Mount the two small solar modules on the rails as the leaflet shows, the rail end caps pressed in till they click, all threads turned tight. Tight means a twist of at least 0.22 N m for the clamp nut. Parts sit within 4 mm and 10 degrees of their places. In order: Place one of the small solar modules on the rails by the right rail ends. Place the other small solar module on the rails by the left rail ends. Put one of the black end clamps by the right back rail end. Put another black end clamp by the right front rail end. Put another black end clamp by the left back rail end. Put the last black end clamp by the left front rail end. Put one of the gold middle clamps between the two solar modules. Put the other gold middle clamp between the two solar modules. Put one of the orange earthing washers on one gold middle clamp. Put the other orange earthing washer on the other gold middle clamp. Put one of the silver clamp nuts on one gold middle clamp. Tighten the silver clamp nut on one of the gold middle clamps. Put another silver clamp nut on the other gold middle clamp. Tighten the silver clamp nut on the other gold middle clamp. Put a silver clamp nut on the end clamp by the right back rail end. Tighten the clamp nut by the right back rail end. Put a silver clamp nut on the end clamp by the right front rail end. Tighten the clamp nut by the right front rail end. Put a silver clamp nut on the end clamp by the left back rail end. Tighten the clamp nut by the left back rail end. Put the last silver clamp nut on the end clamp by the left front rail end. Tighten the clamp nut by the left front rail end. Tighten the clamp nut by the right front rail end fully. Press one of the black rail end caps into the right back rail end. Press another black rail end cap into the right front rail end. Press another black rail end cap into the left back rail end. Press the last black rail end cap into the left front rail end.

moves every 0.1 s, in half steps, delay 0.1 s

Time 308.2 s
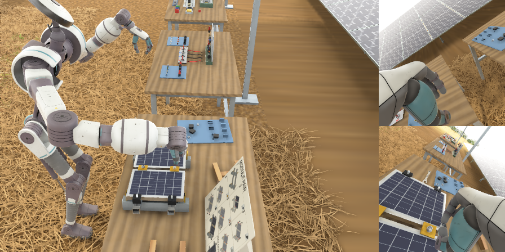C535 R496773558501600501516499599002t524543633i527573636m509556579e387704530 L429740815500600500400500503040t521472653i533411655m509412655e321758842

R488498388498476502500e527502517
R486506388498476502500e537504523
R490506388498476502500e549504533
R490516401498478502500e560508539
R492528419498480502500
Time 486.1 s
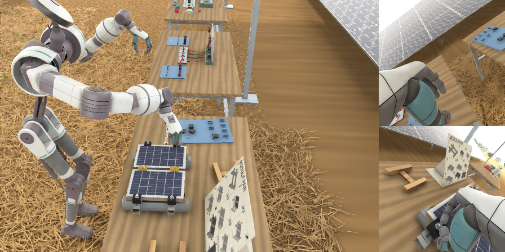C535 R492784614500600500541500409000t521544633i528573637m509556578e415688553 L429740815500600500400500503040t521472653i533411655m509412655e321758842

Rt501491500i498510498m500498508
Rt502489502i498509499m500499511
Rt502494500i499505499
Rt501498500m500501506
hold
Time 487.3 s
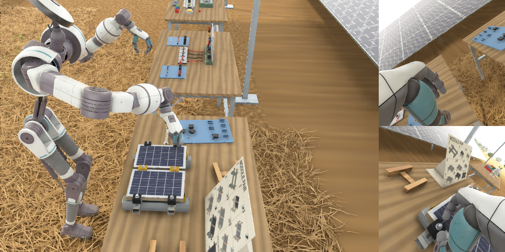C535 R492783614500600501541500409016t524533633i526584635m509555592e415687553 L429740815500600500400500503040t521472653i533411655m509412655e321758842

R512450537500472500500t501500500i499500500e499470504
R518458556500460500500t501505498i501495498m500500499e506470511
R527484574498450500500t500501500i500499500m500500501e516484521
R530516583500444500500i500499500e522500526
R533542585500442500500t500506498i501494498m500500498
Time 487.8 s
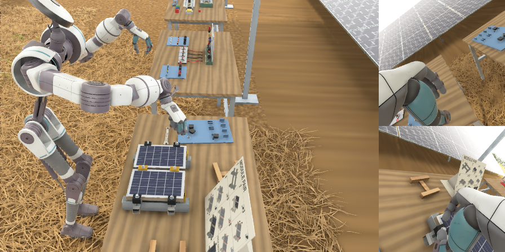C535 R496774627500600500569500428012t525536633i526581635m509554593e417682557 L429740815500600500400500503040t521472653i533411655m509412655e321758842

R532556583500442500500t500499500i500499500m499500500
R530566583502442498500t500501500i500499500e527534529
R530564583502444498500t500498502i500502502m500500501e525530529
R527566584502444498500t500499501i500501501e527532533
R530562583502444498500e526534535
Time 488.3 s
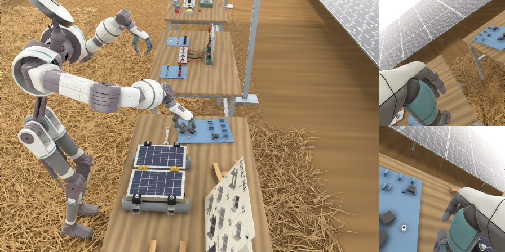C535 R505788649499600499596501471010t524537633i526580635m508554593e425689566 L429740815500600500400500503040t521472653i533411655m509412655e321758842

R524562569502452498500e523534533
R519556554502462498500e518532526
R512542533502476498500e511524516
R506528513
R501512504502496498500
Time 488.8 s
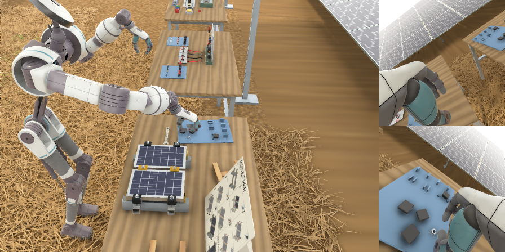C535 R510801663500600499600500504011t524536633i526580635m509554593e430694572 L430740815500600500400500503040t521472653i533411655m509412655e321758842

hold
R500502500502500500500
hold
hold
hold
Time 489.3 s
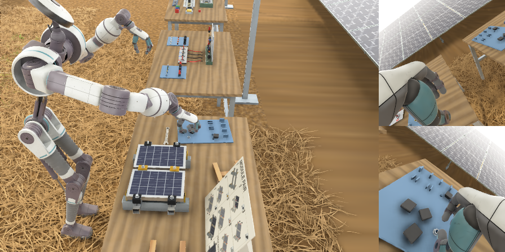C535 R510802663500600500600500506011t524536633i526580635m509554593e430696572 L429740815500600500400500503040t521472653i533411655m509412655e321758842

hold
R500508500
R502518498
R502530498
R502536498
R500536500e504518509
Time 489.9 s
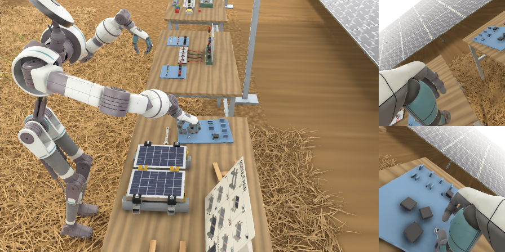C535 R510805663500600500600500506011t524536633i526580635m509554593e430698573 L429740815500600500400500503040t521472653i533411655m509412655e321758842

R500528500
R500518500
R498516500
hold
R500506500
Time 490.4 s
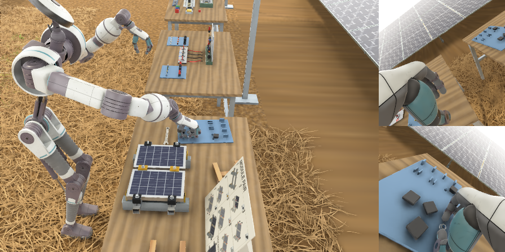C535 R510812663500600500600500506011t524536633i526580635m509554593e430702574 L429740815500600500400500503040t521472653i533411655m509412655e321758842

Rt500502500i500499501
Rt500505500i500496501
hold
Ri500496501
Rt500502500i501495500
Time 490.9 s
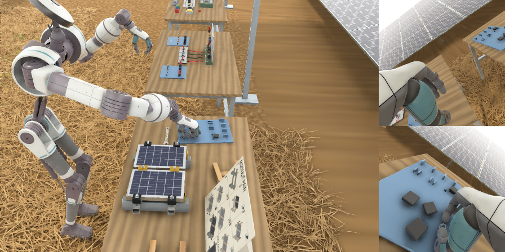C535 R511812663500600501600500506005t524540633i526578635m509554593e430702574 L429740815500600500400500503040t521472653i533411655m509412655e321758842

Rt500502500
Rt500503500i501495500
Rt500503500i500496501
Rt500499500i500501501
Rt500501499i500499499m500500499
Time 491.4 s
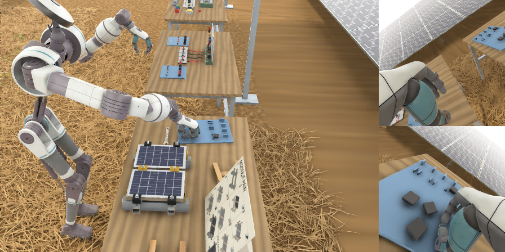C535 R510812663500600501600500506001t524542634i527573635m509554593e430702574 L429740815500600500400500503040t521472653i533411655m509412655e321758842

Rt500502498i500498499m500499496
hold
Rm500500496
Rt501503499m500500496
Rm500500496
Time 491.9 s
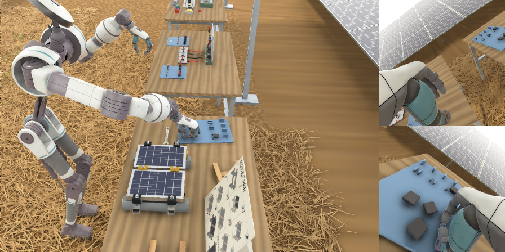C535 R510812663500600501600500506001t524542633i527573634m509554587e430702574 L429740815500600500400500503040t521472653i533411655m509412655e321758842

Ri501496499m500500496
R498498498t501504499m500500496
R498490498t501505498m500500496
R498476500i500495498
R498464500500496500500m500501498e497472493
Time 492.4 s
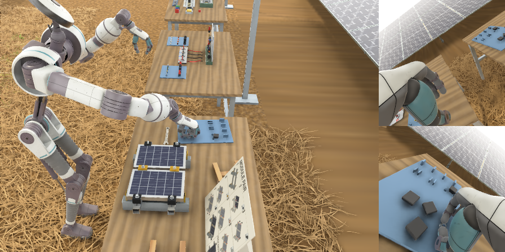C535 R510810663500600501600500506001t524542633i527573635m509554581e430701573 L430740815500600500400500503040t521472653i533411655m509412655e321758842

R491458492498484500500i501495498m500501498
R484458485498466500500m500501498
R472464477500448502500e468450454
R467468470500434502500e465436455
R468474472502438502500e475436471
